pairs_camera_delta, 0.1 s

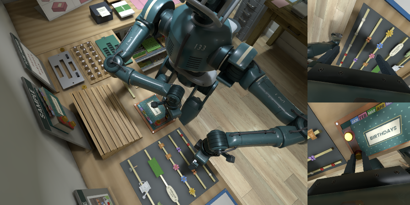R 74 67 986, -8 49 87, -38 -82 43, 20. L 195 232 839, -9 49 87, -66 63 -42, 110. Base. Camera 936, 9 -49 -87

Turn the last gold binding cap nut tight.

R: rotation rx=-0.9 ry=+4.9 rz=+8.7 grip=-9 | L: position x=+0 y=+0 z=+0
